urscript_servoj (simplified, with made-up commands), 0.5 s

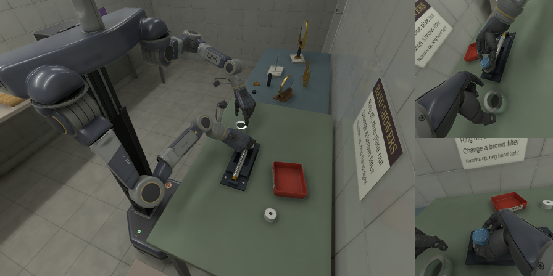R joints 3 38 -76 88 -8 -63 116, 479 168 68, 20 67 -72, 96 -28 0, 26, tips 15 17 124, 15 73 125, 7 44 72, -10 40 64, -21 40 57. L joints 87 77 -105 106 91 -46 -30, 418 289 77, 0 0 -100, -73 68 0, 51, tips 14 -1 124, 15 -91 126, 6 -44 74, -10 -40 66, -21 -39 60. Torso joints 622. Base. Camera 602 -474 702, -32 65 -69, 92 38 -6
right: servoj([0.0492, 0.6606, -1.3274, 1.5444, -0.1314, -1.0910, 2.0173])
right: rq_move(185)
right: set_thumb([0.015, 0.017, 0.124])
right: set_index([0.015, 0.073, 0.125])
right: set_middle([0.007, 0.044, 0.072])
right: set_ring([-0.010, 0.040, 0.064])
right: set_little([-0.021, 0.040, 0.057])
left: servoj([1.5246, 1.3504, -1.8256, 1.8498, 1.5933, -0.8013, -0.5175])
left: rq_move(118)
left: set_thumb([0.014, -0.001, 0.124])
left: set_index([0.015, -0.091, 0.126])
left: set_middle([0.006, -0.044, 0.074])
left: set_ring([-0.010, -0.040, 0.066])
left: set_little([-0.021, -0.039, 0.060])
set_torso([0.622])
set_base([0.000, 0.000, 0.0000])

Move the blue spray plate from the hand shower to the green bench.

right: servoj([0.0520, 0.6941, -1.3232, 1.5930, -0.0897, -1.1425, 1.9996])
right: rq_move(225)
right: set_thumb([0.016, 0.032, 0.121])
right: set_index([0.017, 0.058, 0.122])
right: set_middle([0.007, 0.044, 0.066])
right: set_ring([-0.010, 0.040, 0.059])
right: set_little([-0.021, 0.041, 0.053])
left: servoj([1.5239, 1.3500, -1.8258, 1.8500, 1.5922, -0.8010, -0.5164])
set_torso([0.624])
